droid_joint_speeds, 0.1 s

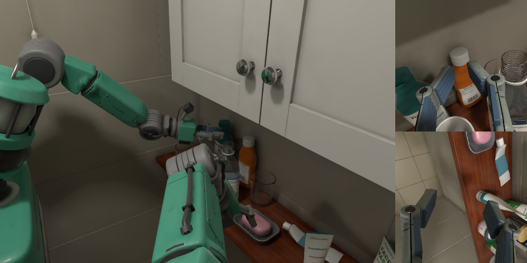R joints 148 46 56 121 -78 -67 -1, 476 -244 1301, 49 6 -87, 81 -38 44, 62. L joints 156 -14 8 110 161 -38 23, 650 86 1343, 90 -39 -19, -39 -92 0, 19. Torso joints 440. Camera 170 -621 1764, 44 78 -44, 87 -49 0

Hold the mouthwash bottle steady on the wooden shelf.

[0.00, -0.01, 0.00, 0.00, 0.00, 0.00, 0.01, 0.47, 0.08, 0.16, 0.31, 0.43, -0.01, -0.48, -0.33, 0.55, 0.002]
